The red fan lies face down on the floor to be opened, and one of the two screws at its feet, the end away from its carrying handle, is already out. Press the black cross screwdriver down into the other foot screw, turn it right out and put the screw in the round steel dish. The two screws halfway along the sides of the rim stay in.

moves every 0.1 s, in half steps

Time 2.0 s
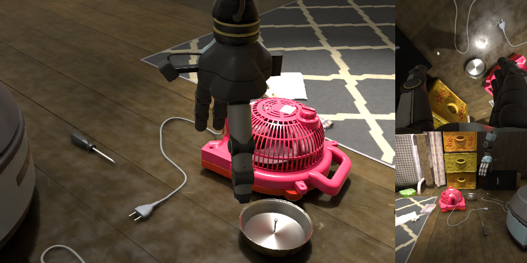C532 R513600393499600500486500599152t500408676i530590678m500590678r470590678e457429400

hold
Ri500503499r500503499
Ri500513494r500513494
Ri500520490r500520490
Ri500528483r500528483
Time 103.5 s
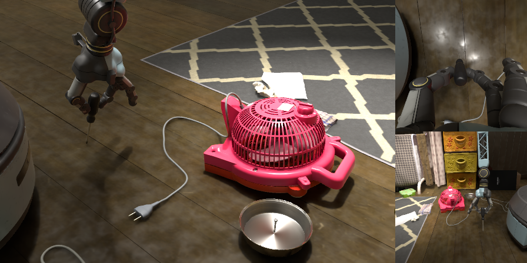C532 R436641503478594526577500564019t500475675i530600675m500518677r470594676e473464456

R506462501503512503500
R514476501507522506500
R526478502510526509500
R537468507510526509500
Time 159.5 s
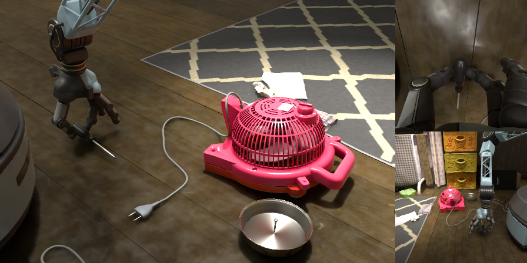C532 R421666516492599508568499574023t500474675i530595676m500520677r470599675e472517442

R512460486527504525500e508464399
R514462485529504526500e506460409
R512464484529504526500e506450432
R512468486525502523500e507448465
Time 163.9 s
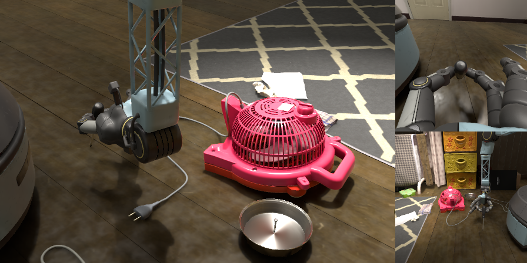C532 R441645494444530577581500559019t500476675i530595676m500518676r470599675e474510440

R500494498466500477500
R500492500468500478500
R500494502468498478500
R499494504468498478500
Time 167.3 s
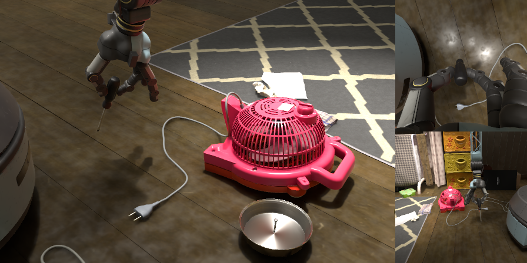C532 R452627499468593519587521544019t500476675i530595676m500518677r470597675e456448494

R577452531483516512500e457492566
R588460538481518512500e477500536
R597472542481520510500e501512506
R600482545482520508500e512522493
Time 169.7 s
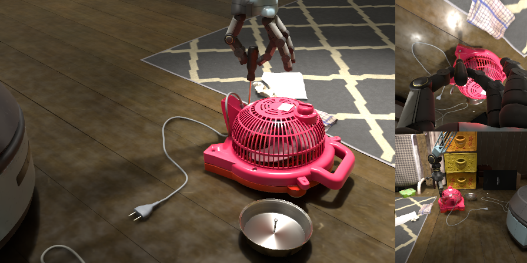C532 R537620528503600491595494470019t500476675i530595676m500518677r470595676e455472506

R504510501e503506495
R500508500e500506500
hold
hold
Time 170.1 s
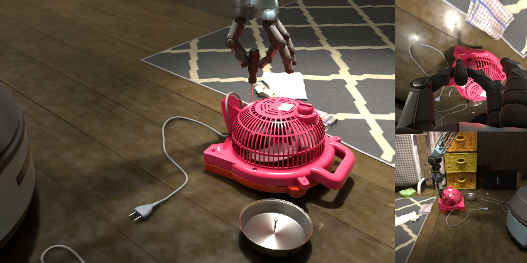C532 R538622528505600491595493470019t500476675i530595676m500518677r470595676e455474505

hold
R499498504
R501498506
hold
hold
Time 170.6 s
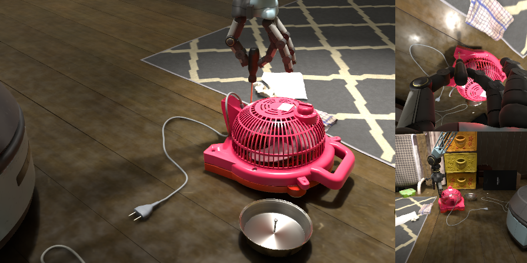C532 R538622529505600491595493470019t500476675i530595676m500518677r470595676e455474506

hold
R499500498
R499502498
R500502498
R500504500
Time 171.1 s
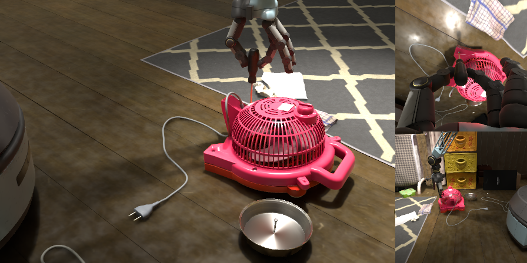C532 R537622528505600491595493470019t500476675i530595676m500518677r470595676e455474506

R500504500
R500506500
R500506500
R500508500
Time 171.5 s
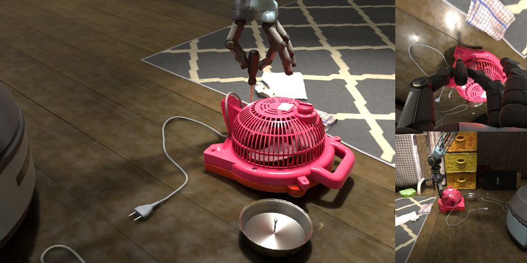C532 R537624528504600491595493470019t500476675i530595676m500518677r470595676e455475506

hold
hold
hold
R500506500500468502500
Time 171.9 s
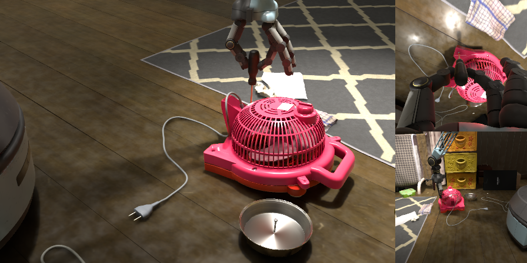C532 R538624529505600491596493472019t500476674i530595676m500519677r470595676e455475506

R500506502498442501500
R500506500498454501500
hold
hold
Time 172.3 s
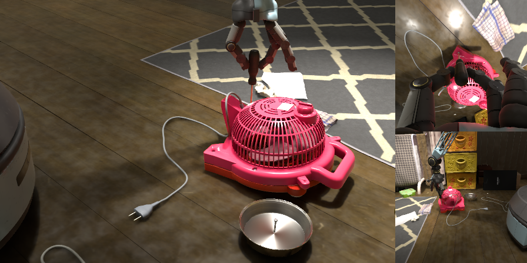C532 R538624529506599492600494497019t500476674i530595676m500519677r470595676e456474504

hold
R498506500498468501500
R498506500496442501500
R498506500498454501500
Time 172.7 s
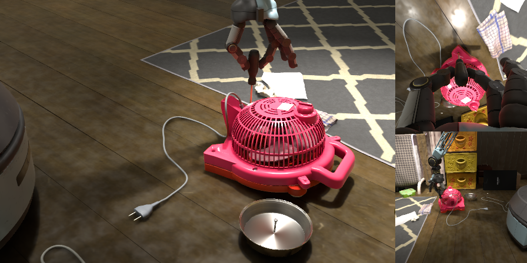C532 R538624529507599492598495521019t500476674i530595676m500519677r470595676e457473502

hold
hold
R498504500500498500500m500477490
hold
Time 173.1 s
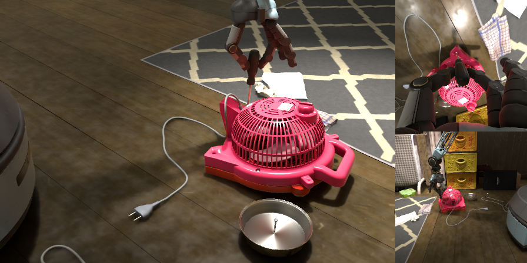C532 R537624529507599492597495524019t500477674i530595676m500519677r470595676e457473502

R500504498
hold
R493504496500498498500
R482506491501498494500
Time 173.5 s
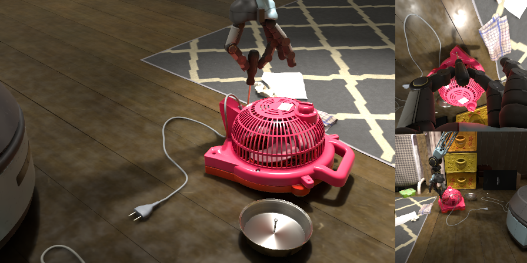C532 R537624529508599493597494525019t500477674i530595676m500519677r470595676e457472502

R478506489501482494500
R485506494499452498500
R494506499496448499500
R498506500498470501500
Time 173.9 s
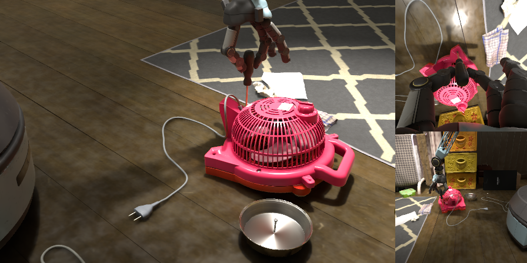C532 R534624528512599494587492549019t500477674i530595676m500519677r470595676e458467500

hold
R500506498500498500500
hold
hold
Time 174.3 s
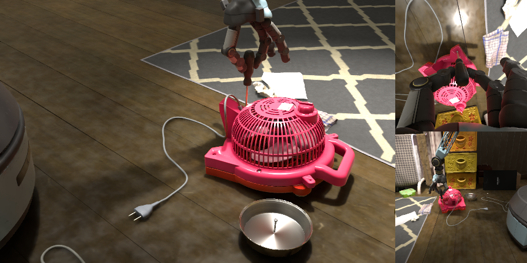C532 R534624528511599495586493550019t500477674i530595676m500519677r470595676e458467499

R493506496500498498500
R485506494501492496500
R486506497499466498500
R492506498496444501500
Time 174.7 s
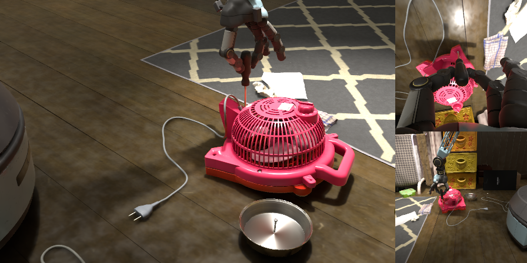C532 R533624528514599496581491558019t500477674i530595676m500519677r470595676e458465499

R499506498496456501500
hold
hold
hold
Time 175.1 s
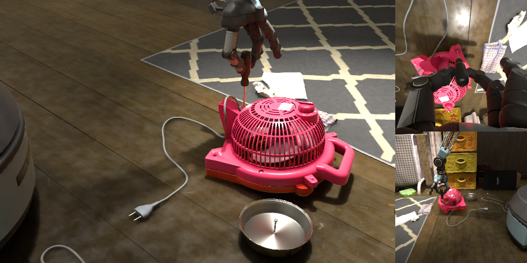C532 R532624527514599497569493572019t500477674i530595676m500519677r470595676e459464496

R491508496
R485508492500492498500
R487508495499466498500t500513496m500476490
R493508496494444499500
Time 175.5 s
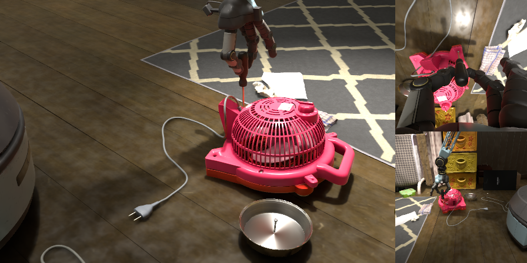C532 R530624527515599498557492582019t500477674i530595676m500519677r470595676e459462495

R496508499494456501500
hold
R500508498500496500500
hold
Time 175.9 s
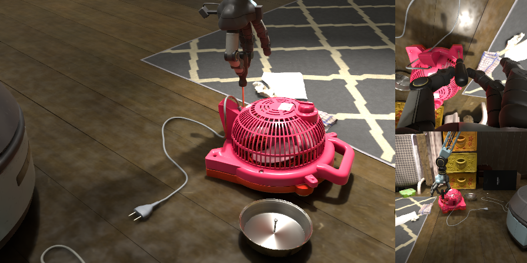C532 R530624527516599499546494589019t500477674i530595676m500519677r470595676e460462493

R499508498
hold
R496508499
R494508499498494501500
R494508499496468501500
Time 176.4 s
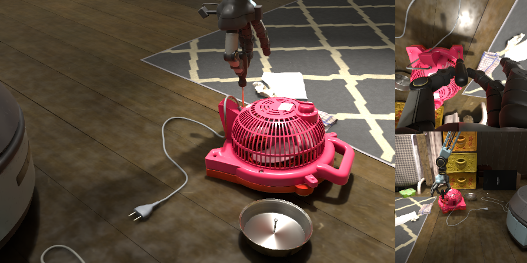C532 R530624527516599499545494589019t500476674i530595676m500519677r470595676e460461493

R496508499494444501500
R499508498496454501500
hold
hold
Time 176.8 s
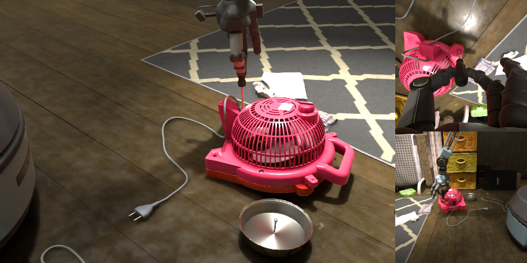C532 R530624527515599500520497598019t500476674i530595676m500519677r470595676e462461489

hold
R500498498502532500500
R500492498506564499500
R505490497506570499500
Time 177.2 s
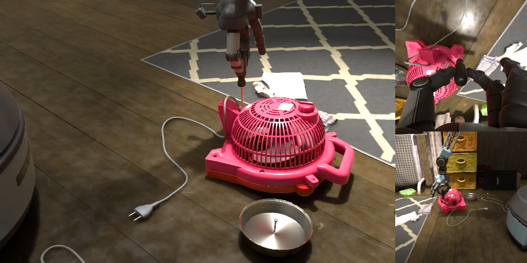C532 R529623527515599499541495591019t500476675i530595676m500518677r470595676e461461493

R510490492506560499500
R507494496504536499500
R503496497
R500498500
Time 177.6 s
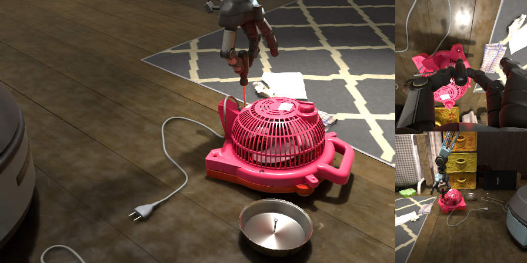C532 R531622525515599497565492575019t500476675i530595676m500518677r470595676e459460495

hold
R500500502500500502500
R502500509496500507500
R503500513493500511500
